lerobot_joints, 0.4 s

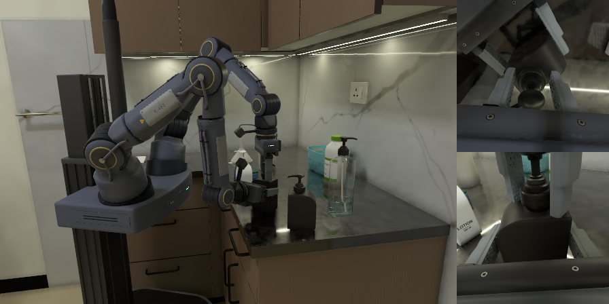R joints -14 60 -20 120 121 74 1, 461 17 68, 45 87 -21, 89 -46 0, 77. L joints -28 44 -2 91 -20 56 62, 469 15 117, 0 0 -100, -38 93 0, 44. Torso joints 494. Base. Camera 576 -926 411, -23 95 -22, 97 23 -3
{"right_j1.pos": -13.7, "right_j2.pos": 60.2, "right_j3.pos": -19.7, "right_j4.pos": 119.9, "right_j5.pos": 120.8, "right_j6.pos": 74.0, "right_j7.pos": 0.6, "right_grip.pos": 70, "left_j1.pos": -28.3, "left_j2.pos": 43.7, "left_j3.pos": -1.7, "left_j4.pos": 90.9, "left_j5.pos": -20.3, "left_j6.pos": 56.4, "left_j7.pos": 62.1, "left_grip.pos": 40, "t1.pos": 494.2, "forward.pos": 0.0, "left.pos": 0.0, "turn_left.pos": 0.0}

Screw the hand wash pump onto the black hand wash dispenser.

{"right_j1.pos": -13.7, "right_j2.pos": 60.2, "right_j3.pos": -19.7, "right_j4.pos": 119.9, "right_j5.pos": 120.8, "right_j6.pos": 74.0, "right_j7.pos": 0.6, "right_grip.pos": 64, "left_j1.pos": -28.2, "left_j2.pos": 43.6, "left_j3.pos": -1.7, "left_j4.pos": 90.8, "left_j5.pos": -20.2, "left_j6.pos": 56.5, "left_j7.pos": 62.0, "left_grip.pos": 3, "t1.pos": 494.1, "forward.pos": 0.0, "left.pos": -0.1, "turn_left.pos": 0.0}
